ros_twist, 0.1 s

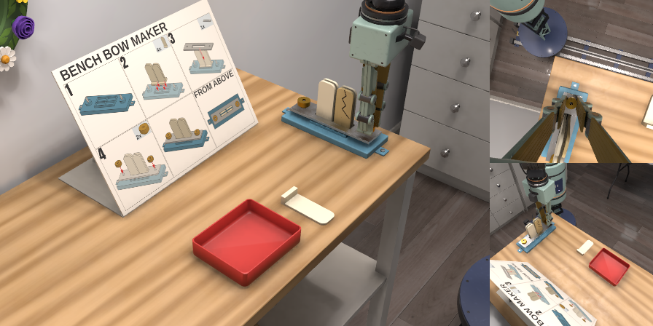R 525 -266 68, 0 0 -100, 90 44 0, 27. Base. Camera 1419 653 881, -43 -68 -60, -85 53 1

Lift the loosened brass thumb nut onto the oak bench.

twist: {linear: {x: -0.003, y: 0.000, z: 0.000}, angular: {x: 0.01, y: -0.01, z: 1.48}}
gripper: {position: 0.021}
cmd_vel: {linear: {x: 0.000, y: 0.000}, angular: {z: 0.00}}
